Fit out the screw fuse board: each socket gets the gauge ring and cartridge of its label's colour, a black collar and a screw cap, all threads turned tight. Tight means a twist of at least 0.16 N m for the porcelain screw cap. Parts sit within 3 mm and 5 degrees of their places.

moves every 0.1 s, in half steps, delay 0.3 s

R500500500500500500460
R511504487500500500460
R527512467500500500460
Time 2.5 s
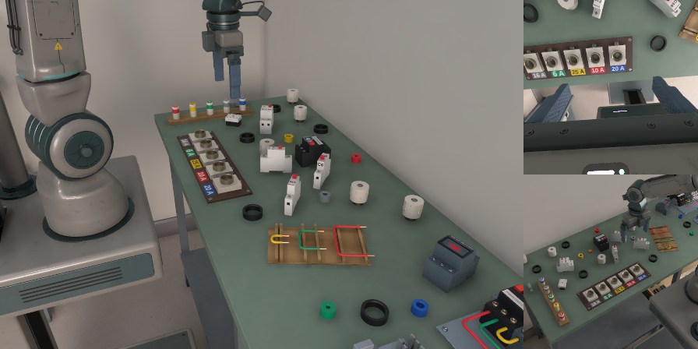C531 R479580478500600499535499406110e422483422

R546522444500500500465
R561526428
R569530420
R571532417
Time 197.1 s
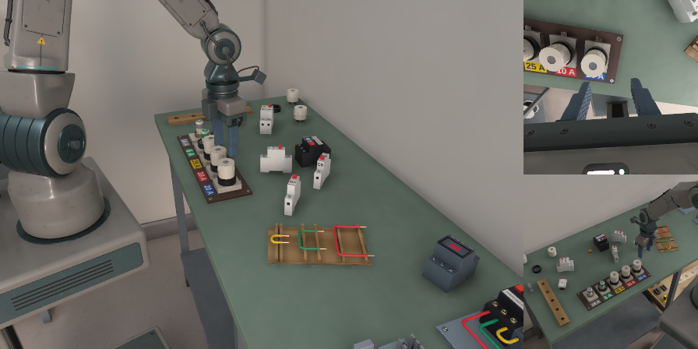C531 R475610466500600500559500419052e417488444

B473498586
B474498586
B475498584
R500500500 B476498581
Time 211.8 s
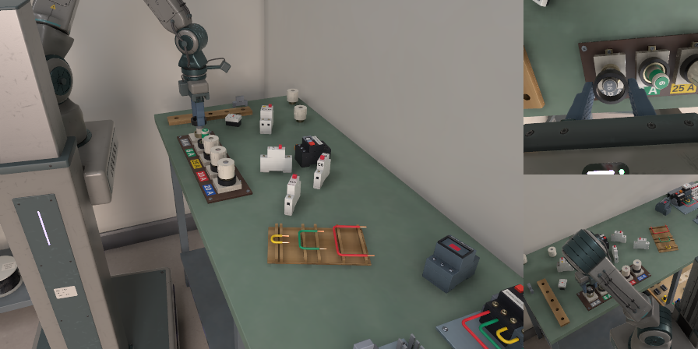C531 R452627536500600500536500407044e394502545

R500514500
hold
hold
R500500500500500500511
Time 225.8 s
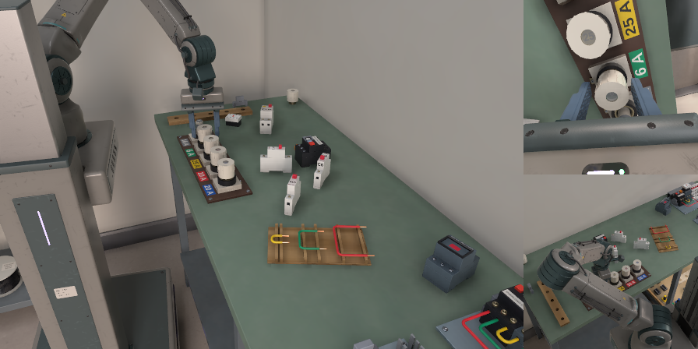C531 R458629520500600500402500478053e399520563

R500500498500382500500
R500500500500382500500
R500500500500384500500e510470456
R500500500500384498500
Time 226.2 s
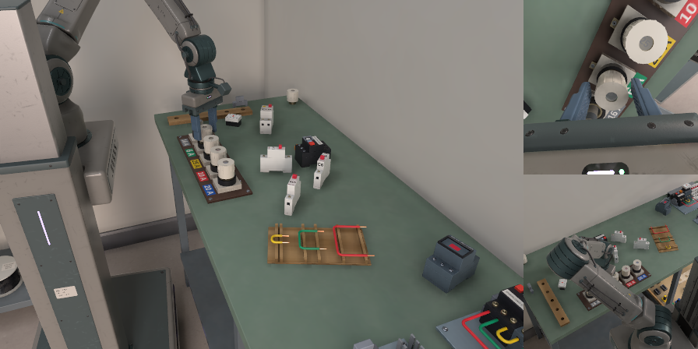C531 R458629520500600500451500413053e401512555

R500500500500382498500
R500498500500382500500
R498498500498382500500
R498500500498382500500e509482461
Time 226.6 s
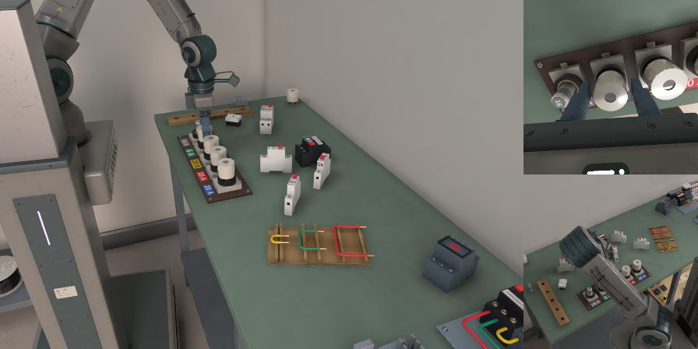C531 R458629520500600500532500405053e403505545

R500500500500384498500
R500500500500384500500
R500500500500384500500
R500500500500382500500e510490463
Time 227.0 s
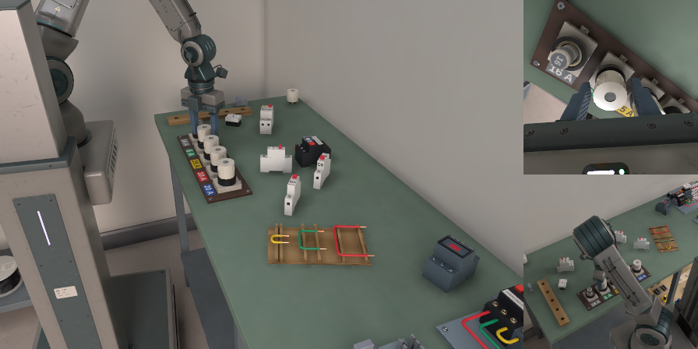C531 R458629520500600500592500461053e406500535

R500500500500382500500
R500500498500390500500
R500498500500422500500
R500498500500456500480
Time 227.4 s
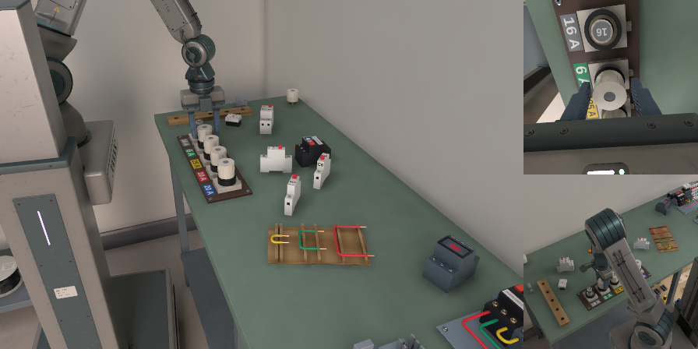C531 R458629520500600500591500542053e408497526

R500500500500482500500
hold
hold
R500502500502510500500
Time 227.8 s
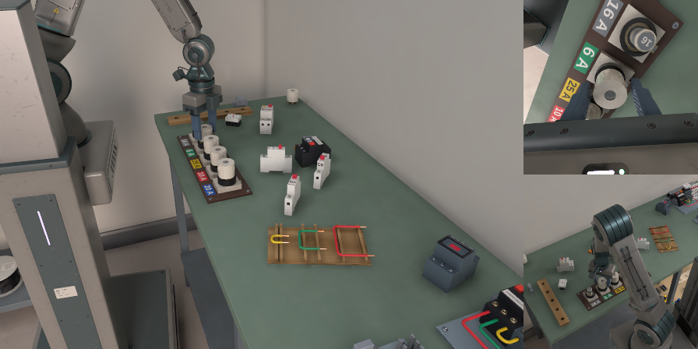C531 R458628520500600500553501585048e409496521

R500502500502550500500
R500504500500590500500e492508535
R500504502500612500500
R500504502500616500500
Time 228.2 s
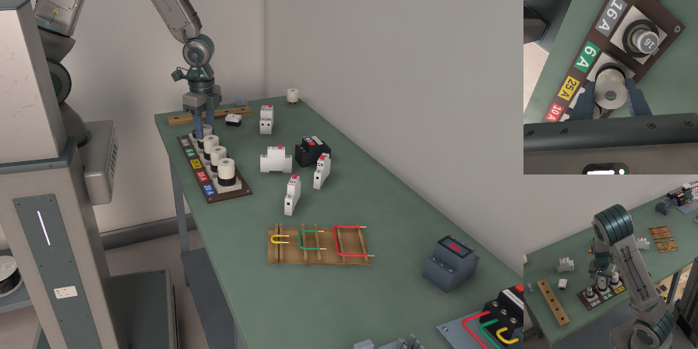C531 R458628520500600500552500585038e409496520

R500504502500618500500
R502504501500618500500
R502504501500616500500e491518547
R502504501500616500500
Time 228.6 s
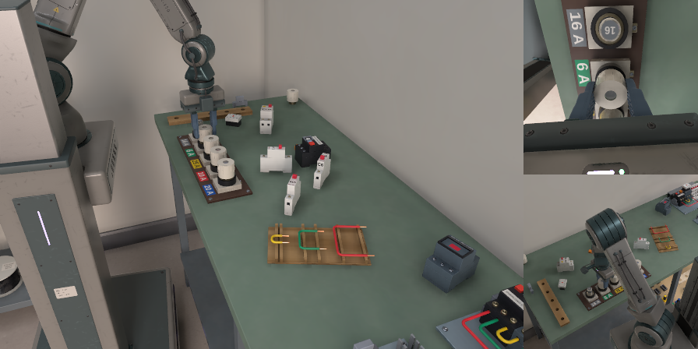C531 R458628520500600500595500532038e407498527

R502504501500616500500
R502504501500618500500e492526551
R502504501500618500500
R502504501502616500500e492532553
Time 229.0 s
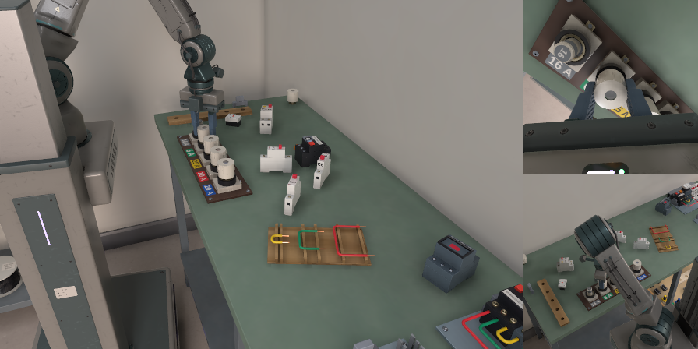C531 R458629520500600500588500453038e405501536

R504504501502616500500
R504504501500616500500
R504504501502618500500
R504504501502618500500e495540546
